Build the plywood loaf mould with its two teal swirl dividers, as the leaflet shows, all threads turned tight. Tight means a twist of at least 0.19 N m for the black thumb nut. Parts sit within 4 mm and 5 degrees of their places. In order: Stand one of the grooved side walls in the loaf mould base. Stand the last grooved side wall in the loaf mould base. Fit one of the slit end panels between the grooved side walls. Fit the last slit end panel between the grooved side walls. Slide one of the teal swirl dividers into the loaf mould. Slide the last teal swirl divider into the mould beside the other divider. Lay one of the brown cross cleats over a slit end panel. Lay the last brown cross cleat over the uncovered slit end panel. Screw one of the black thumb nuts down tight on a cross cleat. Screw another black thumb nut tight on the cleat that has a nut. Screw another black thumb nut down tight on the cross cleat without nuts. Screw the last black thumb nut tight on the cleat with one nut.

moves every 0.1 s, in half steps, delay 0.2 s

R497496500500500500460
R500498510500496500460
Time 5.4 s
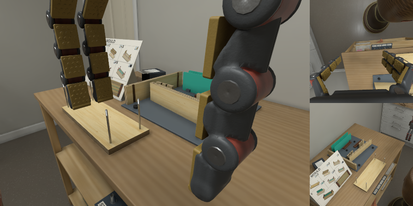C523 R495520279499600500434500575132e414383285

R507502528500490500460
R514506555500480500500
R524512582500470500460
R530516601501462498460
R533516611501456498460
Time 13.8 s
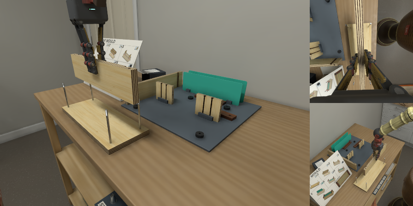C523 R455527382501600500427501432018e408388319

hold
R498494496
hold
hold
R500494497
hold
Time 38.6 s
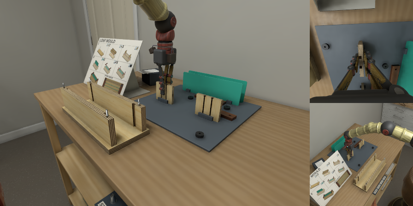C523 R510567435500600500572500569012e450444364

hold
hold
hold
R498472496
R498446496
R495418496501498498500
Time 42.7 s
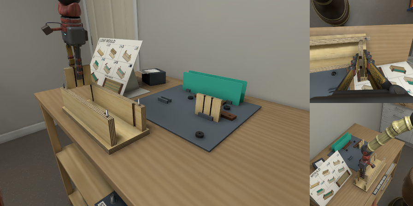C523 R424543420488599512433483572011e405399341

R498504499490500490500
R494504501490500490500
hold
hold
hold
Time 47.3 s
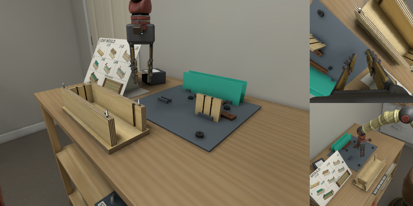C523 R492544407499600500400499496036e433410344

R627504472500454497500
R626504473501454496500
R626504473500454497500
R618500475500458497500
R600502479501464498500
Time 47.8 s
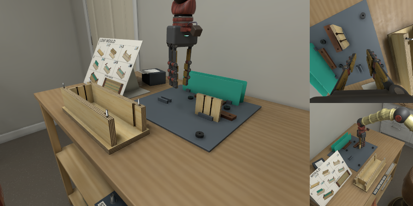C523 R525546400499600500411499455036e451421342

R575500483502472497500
R548498488502480497500
R528494493500488497500
R514498495500494497500
R507498498
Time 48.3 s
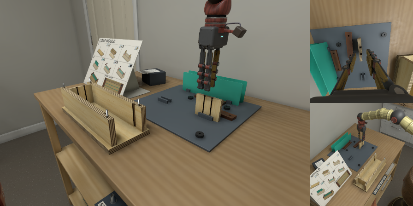C523 R547546395499600500426500433036e465434341

R501498498501498498500
hold
R497496500500500500500
hold
hold
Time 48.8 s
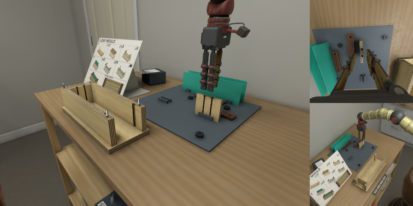C523 R548547395500600500427500431036e466435341

R498514499
R498534499500498500500
R497556498
R498562499
R497562498
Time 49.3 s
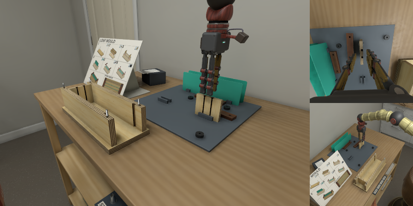C523 R548552395500600500428500431036e467438341

R498552499
R497536498
R497520498
R498506499
hold
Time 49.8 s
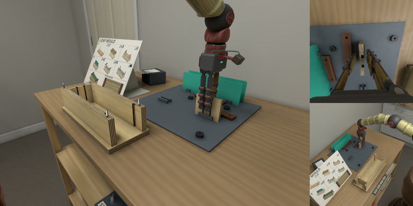C523 R548566395500600500428500431036e469446343

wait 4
R497496498
hold
R496496499
hold
hold
R500496497500500500464
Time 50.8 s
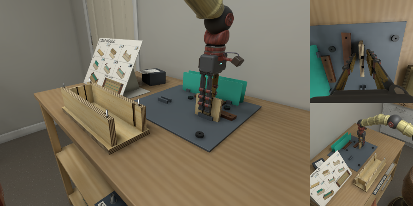C523 R548567395500600500428500431036e469447343

hold
hold
hold
hold
hold
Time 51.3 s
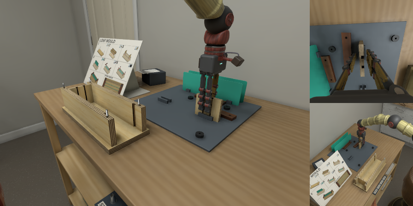C523 R548567395500600500428500431036e470447343

hold
hold
hold
hold
hold
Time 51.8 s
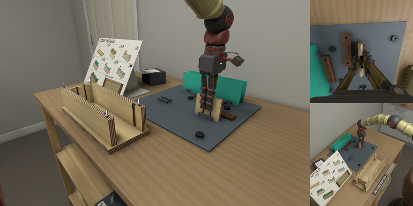C523 R548567395500600500428500431012e470447343

hold
R497474498
R497450498
R494422498501502498500
R485414494500506500500
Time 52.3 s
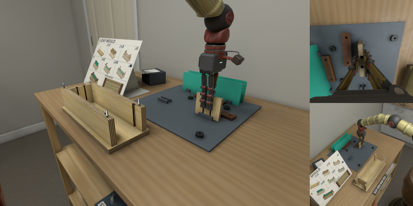C523 R548564395500600500428500431011e469446343

R465426487501520498500
R442450477501534498500
R419464468502548497500
R404462462502558497500
R395460458502562497500
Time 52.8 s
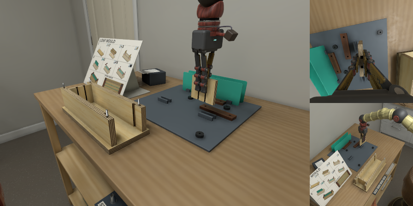C523 R539548392502600501417503445011e461429339

R392460458501564496500
R392462458501564496500
R394462459500566497500
R395462458500566497500
R395466458498564496500
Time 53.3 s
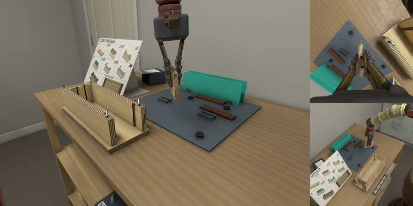C523 R512538382509600501400509499011e440406330

R395476458498564496500
R396488459497564498500
R410498464496556499500
R428504470496546499500
R451506479497532500500
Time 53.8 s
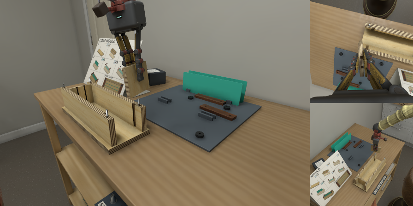C523 R484532372512599494417514554011e420394321

R469506485497520500500
R483504490499512502500
R489502492500506500500
hold
hold
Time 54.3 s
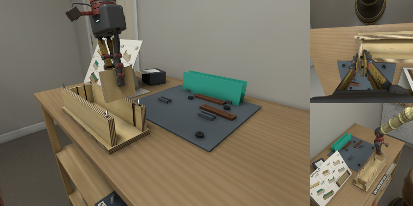C523 R474534368511599489431515571011e415392320

hold
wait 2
R500496497500502500500
R500508497
R500528497498502499500
R500538497
